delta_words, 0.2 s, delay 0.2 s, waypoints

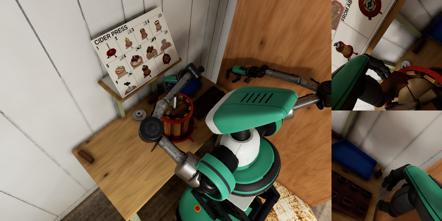R 412 951 969, -19 96 21, -67 -28 69, 28, tips 15 25 124, 24 68 125, 6 68 125, -10 40 66, -22 39 59. L 14 826 749, -21 96 -18, 66 0 -75, 27, tips 15 -25 124, 24 -67 125, 6 -67 126, -10 -43 56, -22 -42 51. Base. Camera 1168, -1 80 60, 100 1 0

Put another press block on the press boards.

R right 0 tipaway 0 open 1t500500500i500500500m500499500r500500500l501500498 L right 7 down 16 near 4 ccw 4 close 14t501481495i499508498m500509496r500500500l501501501 B500500499
